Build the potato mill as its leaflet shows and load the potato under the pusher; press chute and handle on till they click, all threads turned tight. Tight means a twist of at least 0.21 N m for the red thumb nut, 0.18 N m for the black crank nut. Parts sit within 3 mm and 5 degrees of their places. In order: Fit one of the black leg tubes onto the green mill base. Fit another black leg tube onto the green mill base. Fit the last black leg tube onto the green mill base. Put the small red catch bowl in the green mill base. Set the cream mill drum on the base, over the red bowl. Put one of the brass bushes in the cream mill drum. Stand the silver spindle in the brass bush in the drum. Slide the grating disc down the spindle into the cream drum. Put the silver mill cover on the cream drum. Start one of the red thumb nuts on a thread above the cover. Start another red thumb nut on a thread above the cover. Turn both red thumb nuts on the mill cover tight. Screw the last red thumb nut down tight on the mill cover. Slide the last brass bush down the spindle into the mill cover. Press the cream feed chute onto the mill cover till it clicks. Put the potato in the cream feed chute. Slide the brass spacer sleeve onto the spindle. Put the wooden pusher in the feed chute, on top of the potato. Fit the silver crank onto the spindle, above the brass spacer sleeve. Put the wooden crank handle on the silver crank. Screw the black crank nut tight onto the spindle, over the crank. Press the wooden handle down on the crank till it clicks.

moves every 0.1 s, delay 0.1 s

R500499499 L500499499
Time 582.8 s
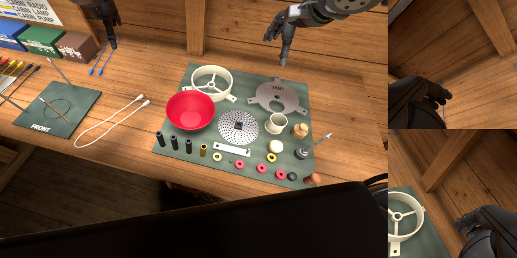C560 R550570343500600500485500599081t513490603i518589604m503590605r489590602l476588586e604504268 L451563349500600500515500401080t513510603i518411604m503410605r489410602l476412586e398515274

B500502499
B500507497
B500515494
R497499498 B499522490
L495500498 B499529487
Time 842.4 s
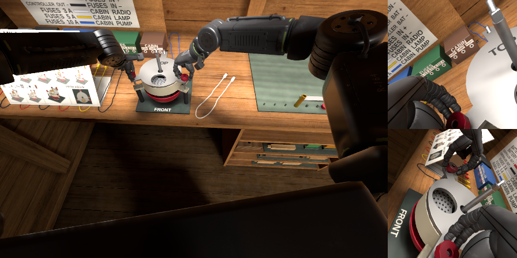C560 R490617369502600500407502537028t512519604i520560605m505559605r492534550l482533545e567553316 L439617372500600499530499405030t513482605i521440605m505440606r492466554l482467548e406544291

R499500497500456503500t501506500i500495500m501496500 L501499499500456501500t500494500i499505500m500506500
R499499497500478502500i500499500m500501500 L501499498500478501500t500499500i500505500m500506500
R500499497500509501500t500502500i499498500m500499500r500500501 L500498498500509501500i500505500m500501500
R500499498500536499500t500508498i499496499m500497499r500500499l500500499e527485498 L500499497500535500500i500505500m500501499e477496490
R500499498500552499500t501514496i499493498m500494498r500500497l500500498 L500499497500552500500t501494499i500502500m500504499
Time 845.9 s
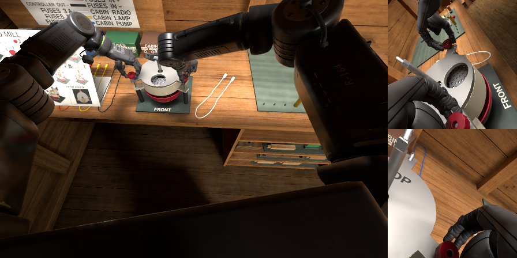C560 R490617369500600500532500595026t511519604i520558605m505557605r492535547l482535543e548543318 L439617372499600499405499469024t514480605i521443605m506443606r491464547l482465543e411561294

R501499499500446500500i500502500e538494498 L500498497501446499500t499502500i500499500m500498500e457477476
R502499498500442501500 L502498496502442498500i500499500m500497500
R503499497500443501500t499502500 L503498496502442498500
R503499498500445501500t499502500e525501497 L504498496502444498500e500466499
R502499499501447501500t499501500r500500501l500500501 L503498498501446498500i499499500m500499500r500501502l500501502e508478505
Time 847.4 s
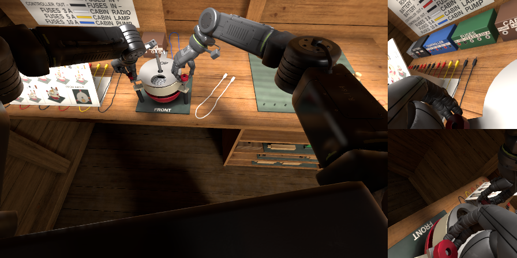C561 R490617369499600500402499482025t512519604i520558606m505556605r492534555l482533550e557562316 L439617372500600500576500435024t511482605i520445606m506444606r491466555l482468550e417546296

R501498498500557500500t501509498i500493499m500497499r500500498l500500498 L501500497499557500500t501486497i499504498m500505498r500500499l500499499
R501498497500559501500t501514496i499491498m500495497 L501499497499560500500t500481496i499507498m500506498r500500497l501500498
R500499497500556502500t502514496i499492498m499493497r500500497l501500498 L500499498500558499500t500481495i499509497m500508497
R500498497501554502500t503515496i498490497m499492497l501500498e497469500 L500499498500556499500t500483495i499510497l501500498
R499498497501553502500r500500498 L500499499501555499500r500500498l501500498
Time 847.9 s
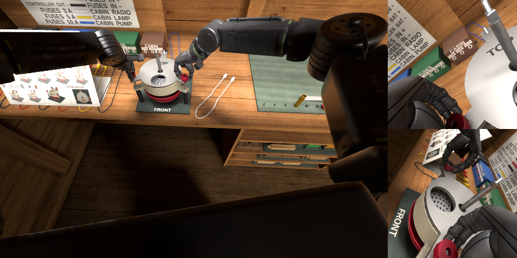C561 R490617369501600499420502559021t511522604i520557605m505555605r492534553l483533548e567548316 L440617371499600499504499400022t512479605i520445606m505444606r491466553l483467548e402545288

R499498498501553501500m500493498r500500498l500500498 L500499499501554499500r500500498
R499498498501555501500i499491498r500500498l500500498 L500499499501556499500t501484496r500500498l500500498
R499498498501558500500e466500505 L499498499501559499500
R499498499502559500500r500500498l500500498e458497504 L499499499500561498500r500500498l500500498
R499498499502558499500 L499499499500559497500
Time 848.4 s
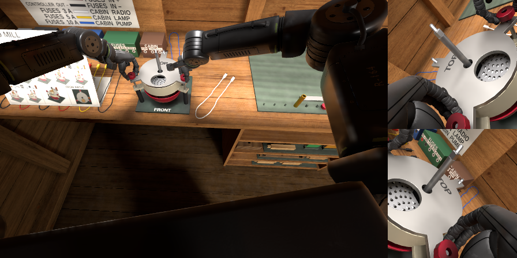C560 R490617369499600498486502599021t511522604i520557605m505555605r492533550l482533545e558546317 L439617372497600499431497428022t513480605i520445605m506445606r492467551l482467545e402557288

R498498499502551499500t503510498i499494499m500496499e455502501 L500499499500552497500t498489497i499507498m499505498
R498498499501535499500t501503500i500499500m500499500r500500501l500500501e465500500 L501499498500536497500t499498500i500502500m500501500r500500501l500500501
R499498500501514499500t501500500i500501500m500501500 L501499498500515498500t499502500i500501500m500499500
R499498500501489500500t501499500i500502500m500502500e503494500 L501500498500489499500t499503500i499500500m501498500
R499499499501469500500t502499500i500503500m500503500 L500500497500469500500t499503500i499499500m500497500
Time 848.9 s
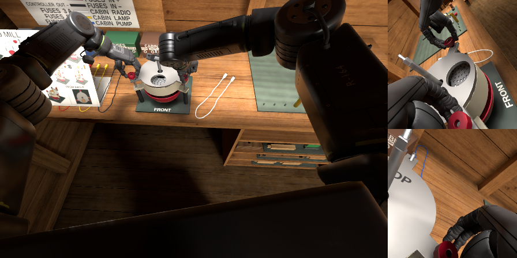C561 R490617369500600500537500593024t509519605i520557606m505555605r492533550l482533545e547545317 L439617372499600500404499474024t513480605i521443606m506444606r492467551l482467545e414562295

R499499498500455500500i500504500 L500499496501454500500t499503500i499498499m500497500e452485474
R500499498500446500500 L501498496501444499500i500498499m500497500e460474477
R501499499500442500500i500501500 L502498496501441498500i500499499e475463486
R502499499500443501500 L503498497502442497500e492458495
R502499499500445501500 L503498497502445498500e503464501
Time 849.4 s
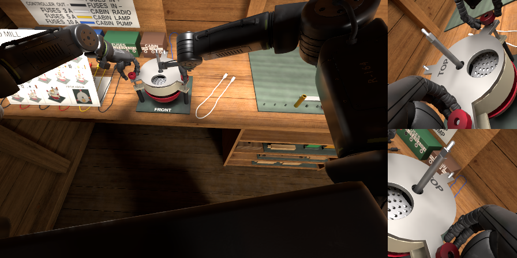C560 R490617369501600499470501596028t511518605i520560606m505558605r492533550l482533545e561543317 L439618372497600499443498418031t512484605i521440605m506440606r492467551l482467546e400551287

R502499499501447502500 L503499498502446498500t500499500m500499500r500500502l500500501
R501498500501447502500m500501500 L501499499501446499500r500499503l500500503
R500498501501445502500 L501498500501443500500t500498500
R500498500501441502500 L500498500501439500500i499500500r500500503l501500503
R501499499500438502500r500500501l500500501 L501498500502436501500r500500502
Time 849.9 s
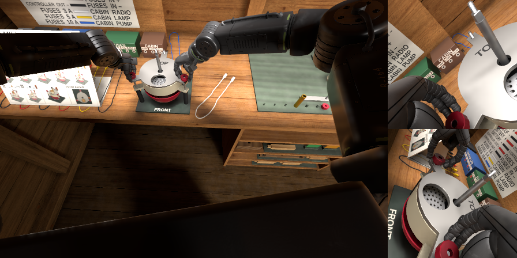C560 R490617369502600499416502554029t511518605i520560606m505559606r492533550l482533545e567548316 L439617371500600499510499401030t513483605i521440605m506440606r492466553l482467548e404544289

R501499499500437503500t501503500i500497500m500498500r499500505l500500505 L501499499501436501500t500497499i499501500m499503499e548505525
R499499497500451503500t501506500i500494500m500495500 L501499498501451501500t500498499i500504500m499506499l500500501
Ri500498500m500495500l500500503 L501498498500471501500
R500499497500503500500t501505500m500494500 L501498498500503501500t501500500i500504500m500504500
R501499498500532499500t501505499i499495499m500499499 L501498498499532501500i500504500m500499500
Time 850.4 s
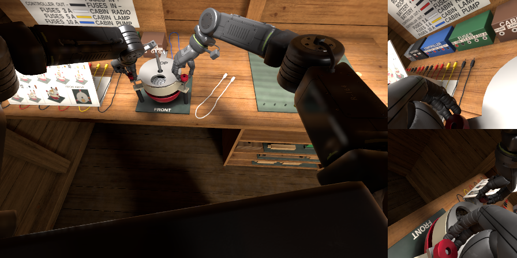C561 R490617369499600500402499482023t512521605i520559606m505555606r491533555l482533550e557562316 L439617371500600500577500436026t512482604i520443605m505444605r492466555l482467550e417544296

R501499498501550499500t502511497i499492498m500497498r500501498l500500498e537478497 L501498497500551500500i500504500e466495484
R500499497501558501500t503516495i499489497m500494496r500500497l501500498 L500499497500559500500i500504500
R500499497501558502500m500493497 L500499497500559500500t500497500i500501500m500501500
R500499496500556502500r500500498l501501498e502459499 L499500498500558499500t500491499i499504499m500504499r500500499l500500499
R499498497500553502500r500500498l501500498e491471501 L500499498500556499500t500486497i499507498m500507498r500500497l500500498
